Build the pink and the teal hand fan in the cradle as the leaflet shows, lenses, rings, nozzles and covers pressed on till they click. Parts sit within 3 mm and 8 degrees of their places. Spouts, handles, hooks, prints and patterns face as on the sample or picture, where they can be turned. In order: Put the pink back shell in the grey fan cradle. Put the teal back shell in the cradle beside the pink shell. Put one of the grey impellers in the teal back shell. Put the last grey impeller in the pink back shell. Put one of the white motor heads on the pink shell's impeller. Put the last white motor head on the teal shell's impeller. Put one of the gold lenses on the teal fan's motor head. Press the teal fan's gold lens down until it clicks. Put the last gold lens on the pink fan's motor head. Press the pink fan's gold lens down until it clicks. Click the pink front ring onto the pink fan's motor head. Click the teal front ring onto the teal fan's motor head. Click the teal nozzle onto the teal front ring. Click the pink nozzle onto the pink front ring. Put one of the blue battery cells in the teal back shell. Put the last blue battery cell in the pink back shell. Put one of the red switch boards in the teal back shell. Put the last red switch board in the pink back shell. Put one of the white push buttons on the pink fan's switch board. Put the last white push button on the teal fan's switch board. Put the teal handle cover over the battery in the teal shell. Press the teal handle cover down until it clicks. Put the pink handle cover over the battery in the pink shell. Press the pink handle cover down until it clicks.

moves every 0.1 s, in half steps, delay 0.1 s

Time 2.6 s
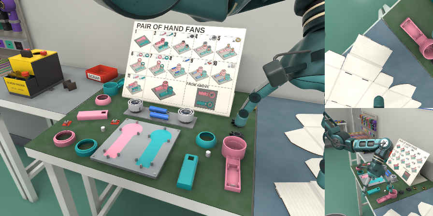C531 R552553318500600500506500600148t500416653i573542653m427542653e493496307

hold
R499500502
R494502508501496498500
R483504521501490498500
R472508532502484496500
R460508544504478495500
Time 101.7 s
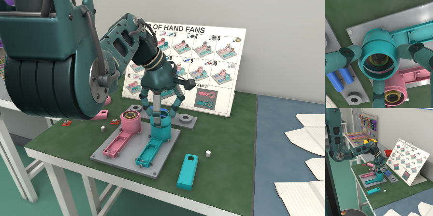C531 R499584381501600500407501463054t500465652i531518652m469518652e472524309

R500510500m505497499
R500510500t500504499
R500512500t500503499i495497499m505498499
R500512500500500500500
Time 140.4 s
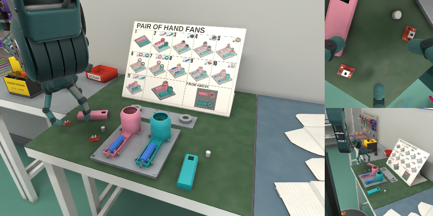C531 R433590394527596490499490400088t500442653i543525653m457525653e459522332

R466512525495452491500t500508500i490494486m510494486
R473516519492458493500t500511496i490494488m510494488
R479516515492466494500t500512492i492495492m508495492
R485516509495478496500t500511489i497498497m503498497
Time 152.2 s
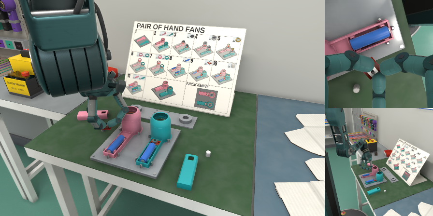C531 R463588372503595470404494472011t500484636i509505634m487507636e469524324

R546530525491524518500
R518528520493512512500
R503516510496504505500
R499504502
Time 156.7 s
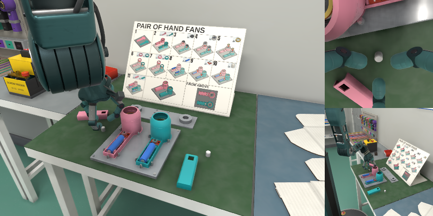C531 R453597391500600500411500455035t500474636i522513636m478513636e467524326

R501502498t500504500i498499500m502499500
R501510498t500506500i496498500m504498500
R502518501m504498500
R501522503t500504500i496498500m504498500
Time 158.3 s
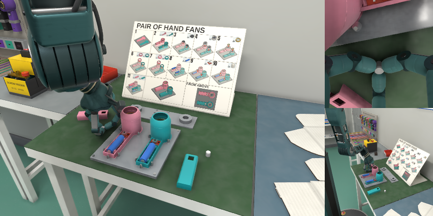C531 R453604391500600500411500455009t500487636i512507636m489506636e466523328

R499442482500508489500
R507428466502514484500
R537434448505524489500
R564456438505532498500
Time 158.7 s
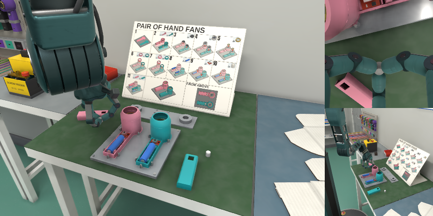C531 R453594389506600500409505459008t500488635i511506635m490506635e467524324

R579490455503532508500
R576520477499528513500
R553534498497518512500
R527534509497508507500
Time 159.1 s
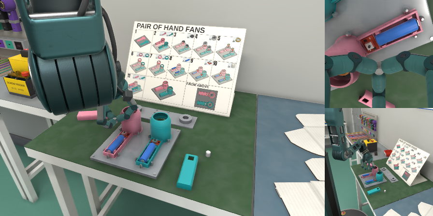C531 R469589378503600502402504482008t500488635i511506635m490506635e474524313

R509520510
hold
hold
hold
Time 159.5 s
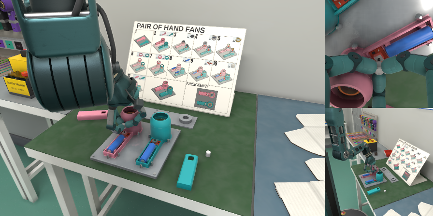C531 R472593380500600500401500486008t500488635i511506635m490506635e473524314

R500508500
R499518502
R498516504
R499512502
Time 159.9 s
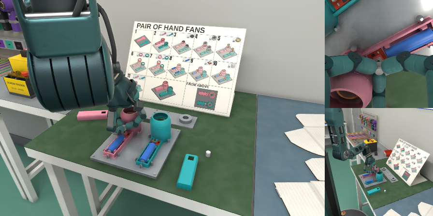C531 R472595379500600500401500485008t500488635i511506635m490506635e473524315

R500508500
R500508500
R500508500
R500512500
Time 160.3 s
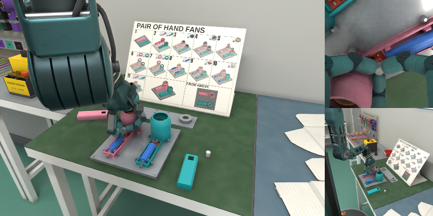C531 R472597380500600500401500486008t500488635i511506635m490506635e473524315

R500518500
R500522500
R500522500
hold
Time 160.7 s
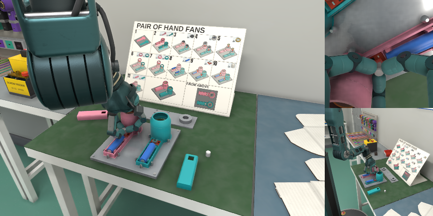C531 R472598380500600501401500485008t500488634i511506632m490506634e473524316

hold
R500510500t500504499i495497499m506497497
R500502500t500501500i499499500m501499500
R501502498t500499500i500500499m499500500
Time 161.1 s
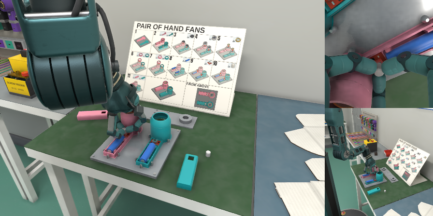C531 R472598380500600500401500485008t500488634i511506632m490506634e473524316

R501502498t500498500i501501499m499501500
Rt500497500i502501500m498501500
Rt500497500i502501500m498501500
Rt500499500m499500500
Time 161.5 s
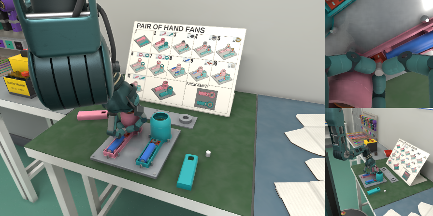C531 R472598380500600500401500486011t500486635i512507632m488507635e473525315

R500488500t500494500i507504501m494504500
R500470500t500491501i512507503m491505501
R505452483503496499500i509505503
R514440456505492498500t500495502i504502503
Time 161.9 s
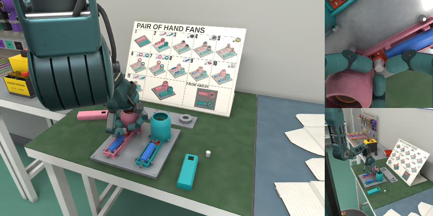C531 R472595380500600500401500486024t500480635i518510633m483510635e473524315

R548444442m497501501
R589458446497500501500
R616474455495504502500t500499500
R628488466495506502500
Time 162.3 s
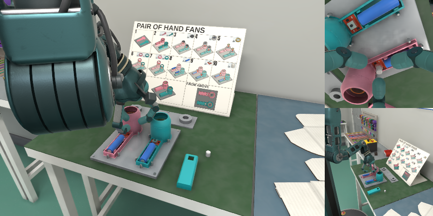C531 R483584369500600502402501482034t500475637i522513636m478513636e475523300

R630506473497508501500
R631522476501506498500
R625540484502504496500
R616558496500502496500
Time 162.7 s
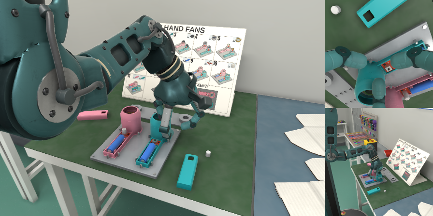C531 R510584363498600500401498487035t500474637i522513636m478513636e465523301

R588560502
R555548503
R525528502
R506510500
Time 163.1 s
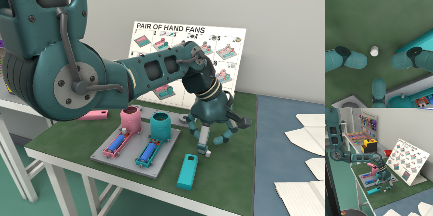C531 R529595362499600500401499488035t500474637i522513636m478513636e469524312

hold
R500500500
hold
hold
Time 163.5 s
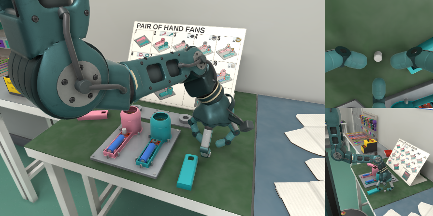C531 R530597362500600500401500488035t500474637i522513636m478513636e470524312

hold
hold
R500500500
hold
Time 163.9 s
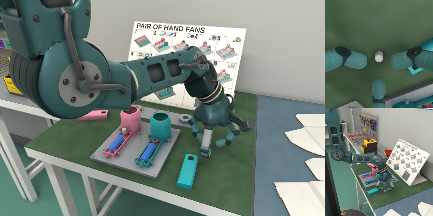C531 R531597362500600500401500488035t500474637i522513636m478513636e470524312

hold
R502510501t500504500i497498500m503498500
R502520501t500505500i496498500m504498500
R500524500t500505500i496498500m504498500
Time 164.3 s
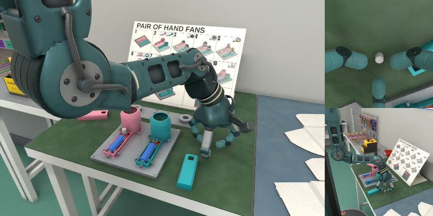C531 R531599362500600500401500488032t500476637i521512636m479512636e470524313

R500522500t500504500i496498500m504498500
R500518500t500503500i496498500m504498500
R500514500t500503500i496498500m504498500
R500510500t500504500i496498500m504498500
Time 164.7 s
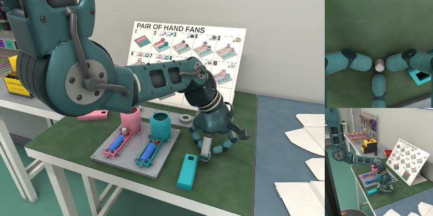C531 R531603363500600500401500488021t500481637i516509636m484509636e471524314

R500504500500502500500t500504500i496498500m504498500
R500502500t500504500i496498500m504498500
Rt500504500i496498500m504498500
Rt500504500i496498500m504498500
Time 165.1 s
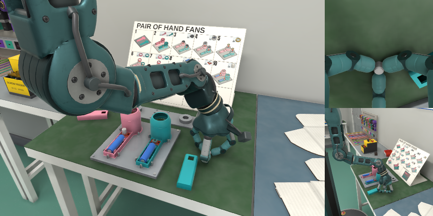C531 R531604363500600500401500489012t500486637i512507636m488507637e471524314

Rt500500499i499500499m501500499
Rt500501498i497498497m503498497
Rt500503496i495497495m505497495
Rt500503498i495497497
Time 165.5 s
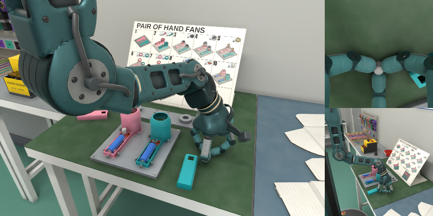C531 R531604363500600500401500489009t500486636i511506636m489506636e471524314

R498500499m504498497
Ri496498498
hold
hold
R494480498498498499500t500505497i493496495m507496496
